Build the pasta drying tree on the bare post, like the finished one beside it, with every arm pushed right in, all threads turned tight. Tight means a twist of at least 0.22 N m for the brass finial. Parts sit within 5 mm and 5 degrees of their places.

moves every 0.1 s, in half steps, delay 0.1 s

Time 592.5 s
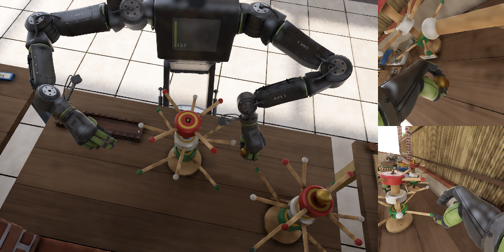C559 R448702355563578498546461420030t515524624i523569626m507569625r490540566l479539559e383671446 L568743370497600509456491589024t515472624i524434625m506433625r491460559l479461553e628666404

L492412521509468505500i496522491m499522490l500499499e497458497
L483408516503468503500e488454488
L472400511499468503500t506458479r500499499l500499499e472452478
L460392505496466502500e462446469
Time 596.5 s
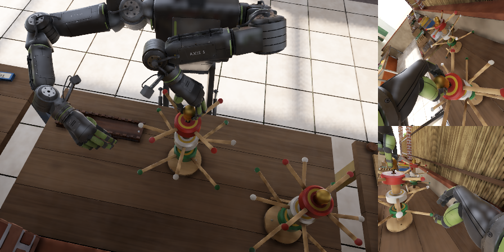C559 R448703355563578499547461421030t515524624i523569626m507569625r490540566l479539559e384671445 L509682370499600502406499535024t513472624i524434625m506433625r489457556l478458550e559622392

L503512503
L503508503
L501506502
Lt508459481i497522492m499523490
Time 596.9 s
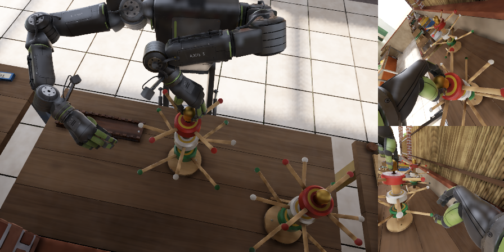C559 R448702356563578499547461421030t515524624i523569626m507569625r490540566l479539559e384671445 L510684370499600502406499535023t512472624i524434625m506432625r489457556l478458550e559623391

hold
hold
L503506501
hold
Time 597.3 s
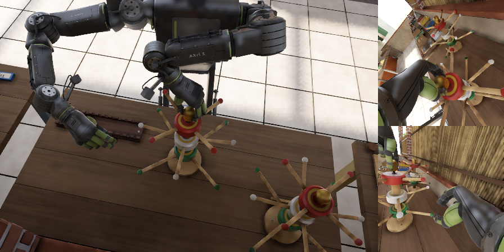C559 R448702356563578499547461421030t515524624i523569626m507569625r490540566l479539559e384671445 L510684370499600502406499535023t512472624i525434625m507432625r489457556l478458550e559623391

hold
L503504501t509459480m498523489
L503500501
L502492505
L505486511
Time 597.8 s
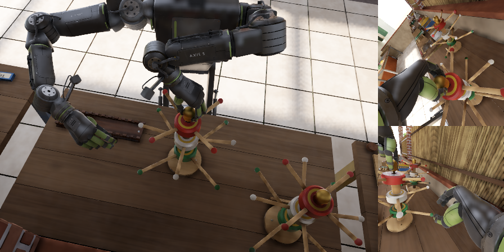C559 R448702356563578499547461421030t515524624i523569626m507569625r490540566l479539559e384671445 L509684370499600502406499535023t514472624i525434625m504434625r489457556l478458550e559623391

L510484522
L513488529i496523491m501520490
L512492525
L507496516
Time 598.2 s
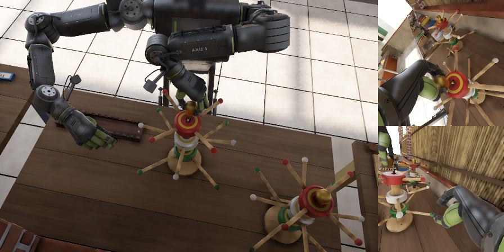C559 R448702356563578499547461421030t515524624i523569626m507569625r490540566l479539559e384671445 L511681375499600502406499535023t516472624i524434625m504434625r489457556l478458550e561621392

L504498509
hold
hold
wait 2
L500498496
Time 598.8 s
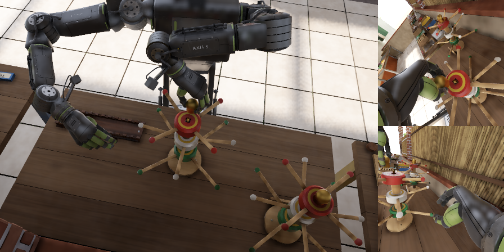C559 R448702355563578499547461421030t515524624i523569626m507569625r490540566l479539559e384671445 L512681376499600502406499535023t516472624i524434625m504434625r489457556l478458550e561620392

L497498488498500501500
L494498481496500502500t504459480i496524490
L491498476496500502500
L494502481
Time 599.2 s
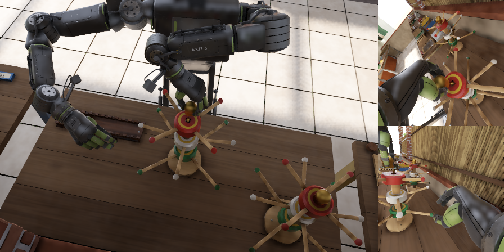C559 R448702356563578499547461421030t515524624i523569626m507569625r490540566l479539559e384671445 L510681373499600500406499535023t515472624i524434625m504434625r489457556l478458550e560621392

L498506490
L500508496498500501500
L502510499
L503512503
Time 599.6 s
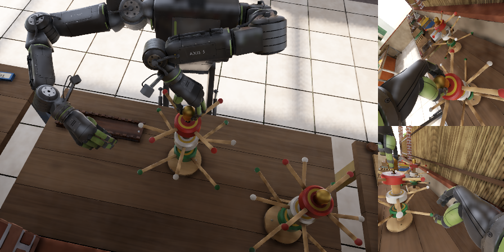C559 R448702355563578499547461421030t515524624i523569626m507569625r490540566l479539559e384671445 L509683370498600500406499535023t515472624i524434625m504434625r489457556l478458550e559622391

L502510504
L501506502
L503504501
hold
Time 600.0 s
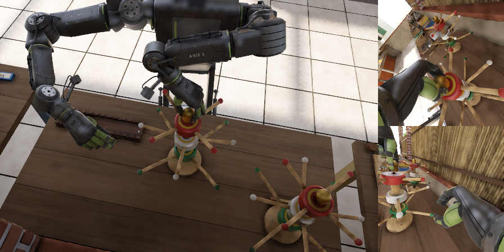C559 R448702355563578499547461421030t515524624i523569626m507569625r490540566l479539559e384671445 L509685370498600500406499535023t515472624i524434625m504434625r489457556l478458550e559623391

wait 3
L502498504
hold
hold
L503502503
L503506503
L503508503
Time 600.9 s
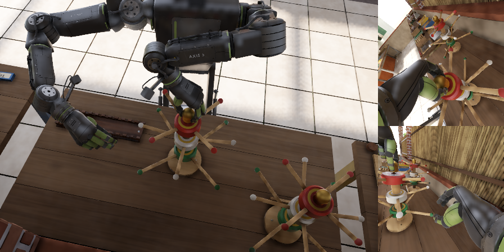C559 R448702355563578499547461421030t515524624i523569626m507569625r490540566l479539559e384671445 L509685370498600499406499535023t515472624i524434625m504434625r489457556l478458550e559624391

L503508503500502500500
L503504503500510500500
L502502504501520502500
L502502504501528502500
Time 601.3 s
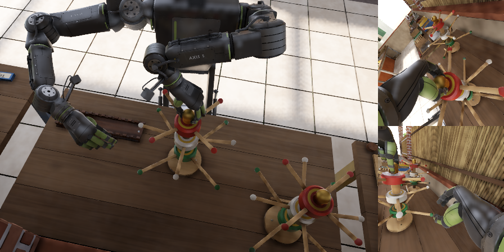C559 R448702355563578499547461421030t515524624i523569626m507569625r490540566l479539559e384671445 L509686370499600499407499537023t515472624i524434625m504434625r489457556l478458550e559624390

L502502504500536500500t503459480i497525490
L502500504500538500500e519484509
L503500503502538499500e517468519
L503500503502538499500
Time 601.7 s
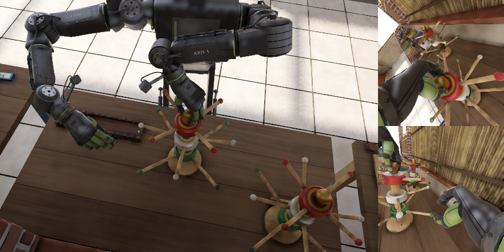C559 R448703355563578499547461421030t515524624i523569626m507569625r490540566l479539559e384671445 L509686370498600500419499559023t514472624i526434625m504434625r489457556l478458550e563622391

L503500503500538500500
L503500503501540502500
L505500502501540502500e532496503
L505500502500538500500i493523489m502521490
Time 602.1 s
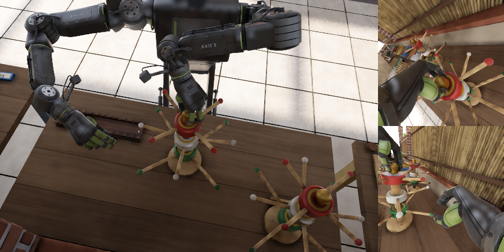C559 R448702355563578499547461421030t515524624i523569626m507569625r490540566l479539559e384671445 L509686370498600501440498580022t514472624i527436624m504434625r489457556l478458550e568619392

L505500502500538500500e534512493
L505500502500538500500
L503502501501536502500t506458480i494525489m499520491
L503502501502532499500
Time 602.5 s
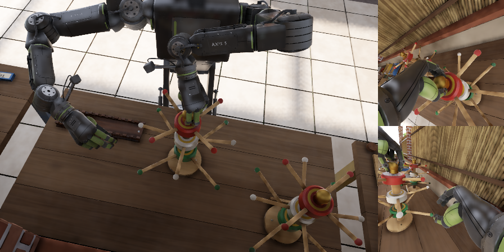C559 R448702355563578499547461421030t515524624i523569626m507569625r490540566l479539559e384671445 L509686370499600501465499594023t513473624i526436624m507433625r489457556l478458550e576620392

L503502501502524499500t506467487i494519492m499515494
L504502500501514502500t502489497i493503499m501505498
L504500500t500502500i497495501m501499500
L506500499t500504500i498494501m501498500
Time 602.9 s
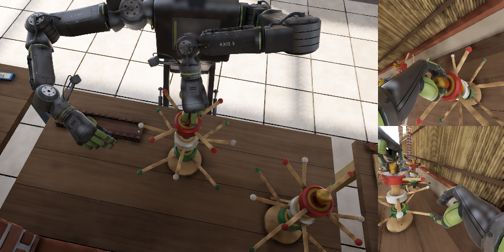C559 R448702356563578499547461421030t515524624i523569626m507569625r490540566l479539559e384671445 L509686370499600501483499599022t512473624i528439624m506432625r489457556l478458550e580621392

L506500499500498500500t500505500i499493501m501496500
Lt501512500i498485501m501488500r500502503l500502504
Lt502510500i498487500m500491500r501503504l500501503
L501498502t502506500i498493500m499495500r500502506l501502506
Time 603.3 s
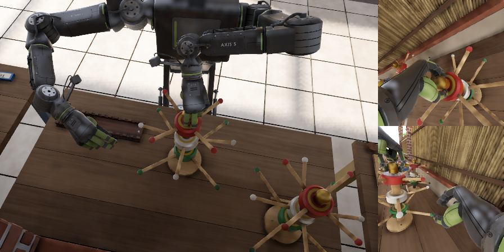C559 R448702356563578499547461421030t515524624i523569626m507569625r490540566l479539559e384671445 L509686370499600501483499599037t513480624i526429625m507427625r489458557l478459551e581622392

L502496499t501500500m499500500l501501503
L504494498497500499500i499501500r500500503l500500502
L504494498r500500502l500500502
L502494499r500500502
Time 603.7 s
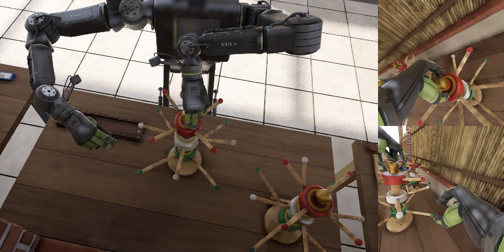C559 R448702355563578499547461421030t515524624i523569626m507569625r490540566l479539559e384671445 L509685370499600501483499599048t514485624i524422625m506422625r490460563l478460556e581621392

L503494497r500500502
L505496487r500500502l501500502
L510498478
L518500481500496500500t501498500
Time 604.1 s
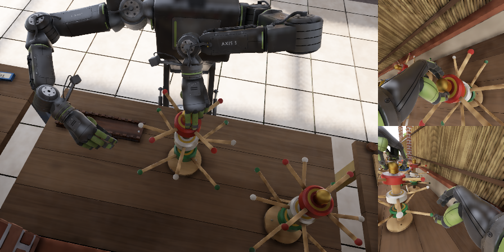C559 R448702356563578499547461421030t515524624i523569626m507569625r490540566l479539559e384671445 L510684368500600500483500599049t514486624i524422625m506422625r490460565l478461558e581621392

L525500487499494498500t501493500
L526502484497492499500t499489500
L523502478498492501500t499485500
L514502472500492500500t501482500
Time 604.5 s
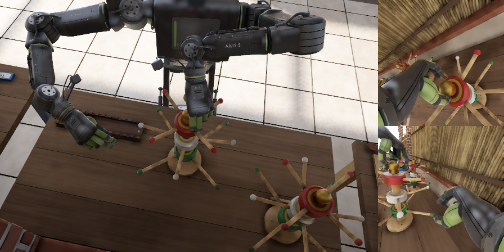C559 R448702356563578499547461421030t515524624i523569626m507569625r490540566l479539559e384671445 L513684365500600500480500598059t514496624i524422625m506422625r490460566l479460559e584622392

L504500470500492500500t504479500
L490500474498492501500t509480499
L478502481498490501500t514483499
L471502494498490501500t515492500
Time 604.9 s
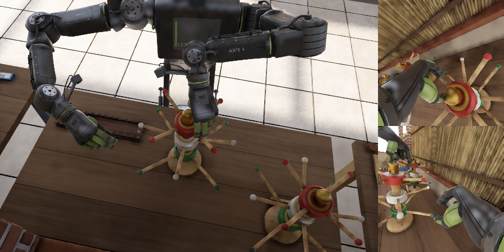C559 R448702356563578499547461421030t515524624i523569626m507569625r490540566l479539559e384671445 L515684360500600500475500597042t505480623i524422625m506422625r490460566l479460559e584623391

L470504507500492500500t514502501
L476504520500492500500t511509502
L485506529499492498500t507514502
L497506532499492498500t502517503
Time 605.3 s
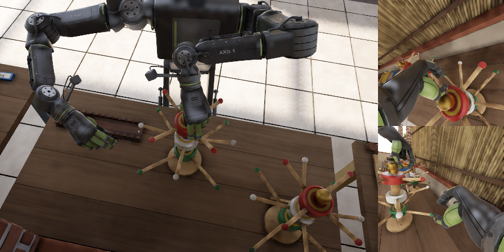C559 R448703355563578499547461421030t515524624i523569626m507569625r490540566l479539559e384671445 L510684359499600500469499595030t521467622i524422625m506422625r490460566l479460559e578623390

L508506532499492498500t497519503e494490507
L518504525500494500500t495516502e503490507
L525504521500494500500t493513501
L532504512499492498500t491507500
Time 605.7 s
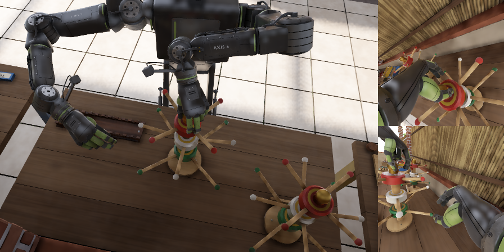C559 R447703356563578499547461421030t515524624i523569626m507569625r490540566l479539559e383671446 L509684365499600500464500593048t529485624i524422625m506422625r490460566l479460559e576621392

L533504500499492498500t489501500
L528502489500494500500t489495500
L523502483500494500500t488488500
L515502475499492498500t489482500
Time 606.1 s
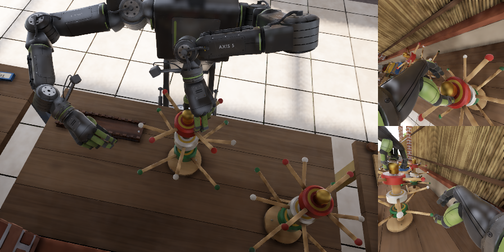C559 R448702356563578499547461421030t515524624i523569626m507569625r490540566l479539559e384671445 L514685366499600500459500591064t519501624i524422625m506422625r490460566l479460559e580621392

L506502471499490498500t495479499
L493500475500492500500t504479500
L483500481498492501500t511482500
L474500492498490501500t514488501
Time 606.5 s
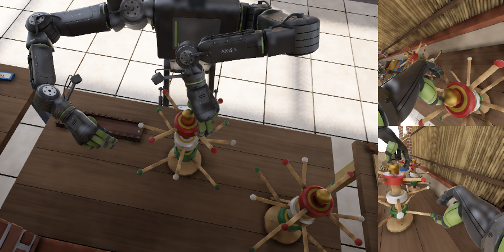C559 R448702356563578499547461421030t515524624i523569626m507569625r490540566l479539559e384671445 L516685361501600500454500589048t499485622i524422625m506422625r490460566l479460559e579622391

L469502503500490500500t514497501
L471504518500492500500t514506503
L479506527500492500500t514514504
L489508534500492500500t513522505
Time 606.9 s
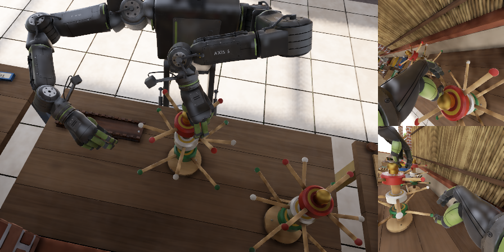C559 R448702355563578499547461421030t515524624i523569626m507569625r490540566l479539559e384671445 L512684360500600500449500586025t511462620i524422625m506422625r490460566l479460559e574622391

L500510538499494498500t507527504
L514512535499494498500t498528503
L525508526499492498500t493522501
L532504512499492498500t490514500e516492506
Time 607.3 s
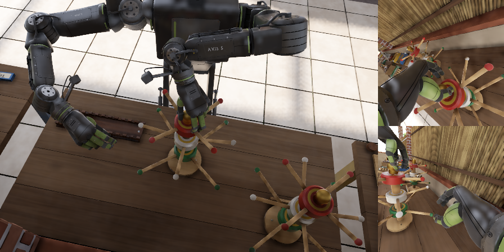C559 R447703356563578499546461421030t515524624i523569626m507569625r490540566l479539559e383671446 L511685365499600500444500583047t530484624i524422625m506422625r490460566l479460559e572621391

L531502501500494500500t489504500e518492505
L527502492500494500500t489496500
L523502483499492498500t491491501
L517502475499492498500t492486500
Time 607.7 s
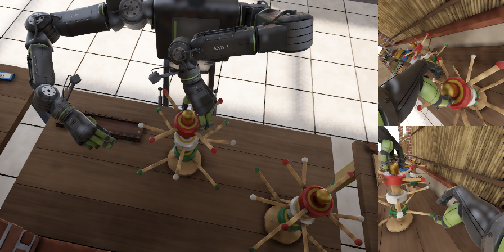C559 R448702356563578499547461421030t515524624i523569626m507569625r490540566l479539559e384671446 L516685367499600500440499580065t519502624i524422625m506422625r490460566l479460559e575620392

L508502470500492500500t498482500
L504502476t505479500
L500500485498496501500t514479501
Lt517482501
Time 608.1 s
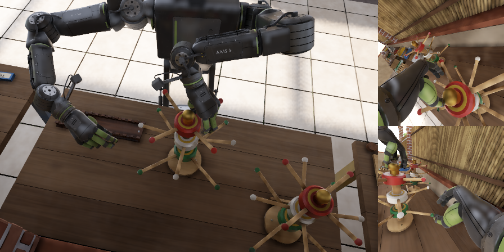C559 R448702356563578499547461421030t515524624i523569626m507569625r490540566l479539559e384671445 L518685363500600501437499578056t499493622i524422625m506422625r490460566l479460559e576621391

Lt518488501
Lt518497501
Lt516503502
Lt513509502
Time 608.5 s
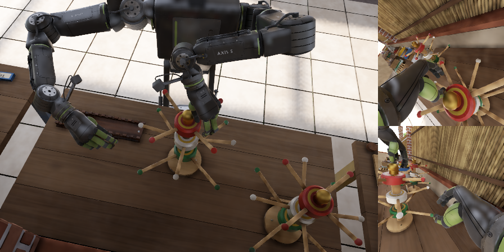C559 R448702355563578499547461421030t515524624i523569626m507569625r490540566l479539559e384671445 L518685362499600500437499577033t512470622i524422625m506422625r490460566l479460559e576621391

Lt509513502
Lt506516502
Lt503518502
Lt501520501
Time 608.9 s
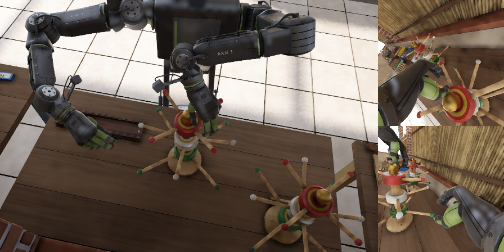C559 R448702355563578499547461421030t515524624i523569626m507569625r490540566l479539559e384671445 L518685361499600500436499577034t522471623i524422625m506422625r490460566l479460559e576621391

Lt499522501
Lt498523500
L485506507t497524500
L476508504t495526500
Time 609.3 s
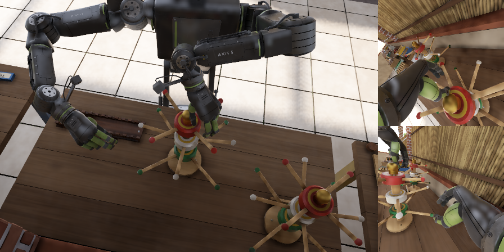C559 R448702355563578499547461421030t515524624i523569626m507569625r490540566l479539559e384671445 L519685360499600500436499576037t522474624i524422625m506422625r490460566l479460559e576621391

L468508508t496527500
L464508517t496528499
L469510528t493528499
L481510535t489524498
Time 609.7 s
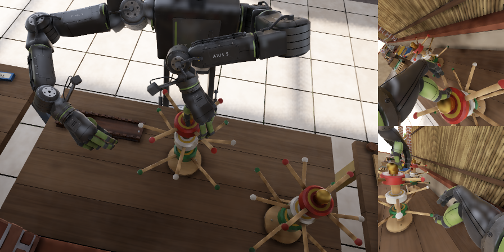C559 R448703355563578499547461421030t515524624i523569626m507569625r490540566l479539559e384671446 L514684359498600500435499576045t525482624i524422625m506422625r490460566l479460559e572622391

L498504529t490510498
L506500523t496492500
L505498520t500482502
L499490518t502482502
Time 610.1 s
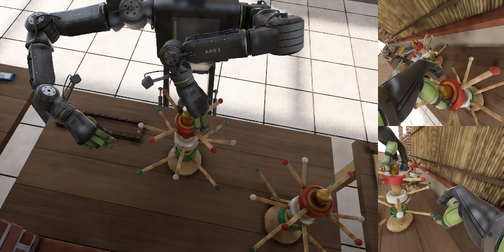C559 R448702356563578499547461421030t515524624i523569626m507569625r490540566l479539559e383671446 L512686365500600500436500577066t513503623i524422625m506422625r490460566l479460559e570622391

L497476517t502487501
L499464516t501489500e495470522
L497474512t501491499e491466524
L493494510e485478516
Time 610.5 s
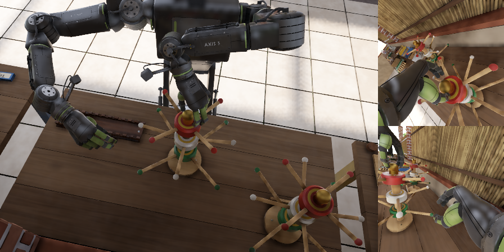C559 R448703356563578499547461421030t515524624i523569626m507569625r490540566l479539559e384671445 L511681369500600500436500577049t515486625i524422625m506422625r490460566l479460559e569618393

L494518507t499500500
L497536503t499503500
L501536502
L503526501t500502500
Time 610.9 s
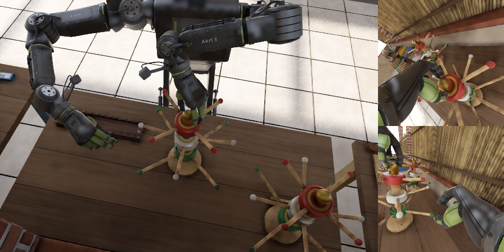C559 R448702356563578499547461421030t515524624i523569626m507569625r490540566l479539559e384671445 L509684370500600500436500577045t515482624i524422625m506422625r490460566l479460559e567616394

L503514501
hold
hold
L503500503t500497500i500503500m500503500
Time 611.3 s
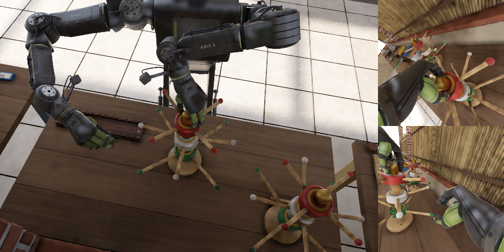C559 R448702356563578499547461421030t515524624i523569626m507569625r490540566l479539559e384671445 L509687370500600500436500577047t515484624i524422625m506422625r490460566l479460559e566618393

Lt500495500i500505500m500505500
hold
Lt500496500i500504500m500505500
Lt500497500i500504500m500505500
Lt500497500i500504500m500505500
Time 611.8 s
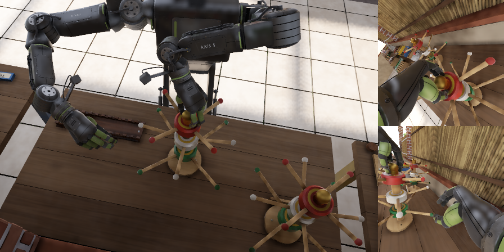C559 R448702356563578499547461421030t515524624i523569626m507569625r490540566l479539559e384671445 L509688370500600500436500577037t515479624i524427625m506427625r490460566l479460559e566618393

Lt500497500i500504500m500505500
Lt500496500i500504500m500505500
Li500504500m500505500
Lt500501500i500504500m500499500
Lt500496499i499501500m500503499
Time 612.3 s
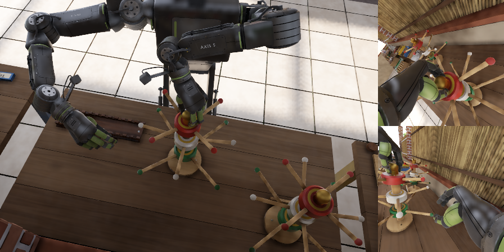C559 R448702356563578499547461421030t515524624i523569626m507569625r490540566l479539559e384671445 L509687370500600500436500577028t515477624i524433625m506433626r490460566l479460559e566618393

Lt502478494i498509498m499511496r500500498l500500498
Lt503466488i498514495m499517493r500500497
Li498514495l501500497
Li498515495m500516493r500500497
Lr500500497l501499498
Ll500500498
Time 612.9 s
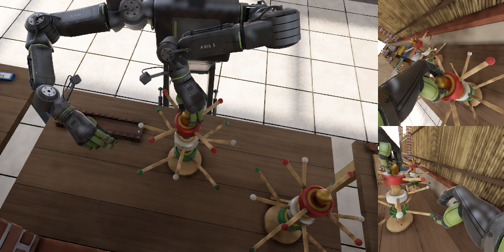C559 R448702356563578499547461421030t515524624i523569626m507569625r490540566l479539559e384671445 L509688370500600500436500577024t515474624i523434625m506435625r490460563l479460556e566618393

Lr500500497l500500498
hold
Lr500499497l500499498
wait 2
L502500499r500499498l500499498
hold
